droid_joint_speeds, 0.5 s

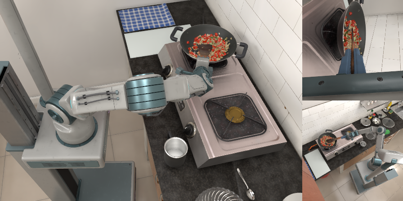R joints 31 51 54 109 64 29 -43, 574 278 254, 16 91 -37, 8 36 93, 4. Torso joints 594. Base. Camera 353 -588 1100, 0 61 -79, 100 -1 -1

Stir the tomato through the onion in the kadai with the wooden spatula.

[0.05, 0.34, 0.11, -0.01, 0.12, -0.08, -0.37, 1.00, 0.000, 0.000, 0.000, 0.000]
